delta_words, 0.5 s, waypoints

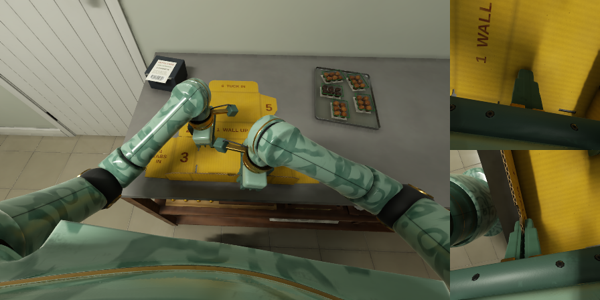R 45 483 184, -20 98 4, 5 -4 100, 3. L -39 519 314, 18 98 0, -5 1 -100, 0. Base. Head 8 61. Camera 535, 0 87 49, 100 0 0

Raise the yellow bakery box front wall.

R right 1 down 3 near 2 tipnear 1 close 2 L left 36 up 47 away 20 tipnear 7 ccw 5 tipright 4 open 34 B500500500
